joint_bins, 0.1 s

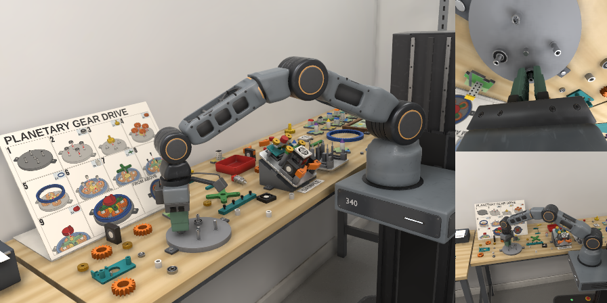R joints 21 56 59 0 65 17, 620 -216 37, 1 -1 -100, 61 79 0, 13. Torso joints 476. Base. Camera 1126 551 482, -63 -72 -29, -74 67 -7

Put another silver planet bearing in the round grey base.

128 129 128 128 127 128 35 128 128 128 128
